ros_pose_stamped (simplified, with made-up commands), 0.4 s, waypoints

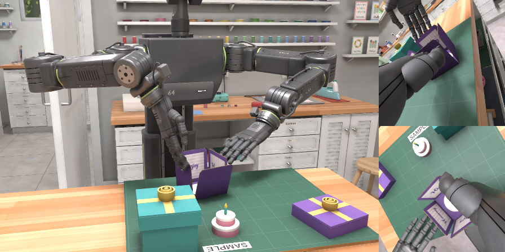R 545 -119 1055, 3 94 -34, 33 -33 -88, 35, tips 46 77 57, 22 120 82, 4 129 85, -14 122 82, -32 104 72. L 502 21 943, 4 -18 -98, -34 92 -18, 35, tips 47 -77 57, 22 -121 81, 3 -129 86, -15 -122 82, -32 -103 72. Base. Camera 1265 -398 1271, -91 32 -25, 34 94 0
right_pose: {position: {x: 0.5448, y: -0.1191, z: 1.0553}, orientation: {x: -0.809, y: -0.129, z: -0.106, w: 0.563}}
right_gripper: {position: 0.0353}
right_thumb: {thumb_x: 0.0462, thumb_y: 0.0767, thumb_z: 0.0568}
right_index: {index_x: 0.0224, index_y: 0.1200, index_z: 0.0818}
right_middle: {middle_x: 0.0037, middle_y: 0.1293, middle_z: 0.0853}
right_ring: {ring_x: -0.0145, ring_y: 0.1220, ring_z: 0.0818}
right_little: {little_x: -0.0323, little_y: 0.1035, little_z: 0.0717}
left_pose: {position: {x: 0.5020, y: 0.0208, z: 0.9425}, orientation: {x: -0.175, y: 0.980, z: -0.091, w: 0.006}}
left_gripper: {position: 0.0354}
left_thumb: {thumb_x: 0.0465, thumb_y: -0.0766, thumb_z: 0.0574}
left_index: {index_x: 0.0224, index_y: -0.1205, index_z: 0.0814}
left_middle: {middle_x: 0.0035, middle_y: -0.1287, middle_z: 0.0863}
left_ring: {ring_x: -0.0146, ring_y: -0.1216, ring_z: 0.0820}
left_little: {little_x: -0.0318, little_y: -0.1032, little_z: 0.0716}
base: {forward: 0.0000, left: 0.0000, turn_left: 0.000}

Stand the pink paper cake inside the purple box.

right_pose: {position: {x: 0.5437, y: -0.1119, z: 1.0557}, orientation: {x: -0.809, y: -0.129, z: -0.106, w: 0.563}}
right_gripper: {position: 0.0359}
right_thumb: {thumb_x: 0.0468, thumb_y: 0.0767, thumb_z: 0.0575}
right_index: {index_x: 0.0225, index_y: 0.1207, index_z: 0.0812}
right_ring: {ring_x: -0.0144, ring_y: 0.1219, ring_z: 0.0819}
right_little: {little_x: -0.0323, little_y: 0.1034, little_z: 0.0718}
left_pose: {position: {x: 0.5021, y: 0.0199, z: 0.9427}, orientation: {x: -0.175, y: 0.980, z: -0.091, w: 0.006}}
left_gripper: {position: 0.0355}
left_thumb: {thumb_x: 0.0456, thumb_y: -0.0767, thumb_z: 0.0574}
left_index: {index_x: 0.0224, index_y: -0.1207, index_z: 0.0813}
left_middle: {middle_x: 0.0034, middle_y: -0.1301, middle_z: 0.0838}
left_ring: {ring_x: -0.0147, ring_y: -0.1209, ring_z: 0.0827}
left_little: {little_x: -0.0317, little_y: -0.1032, little_z: 0.0720}
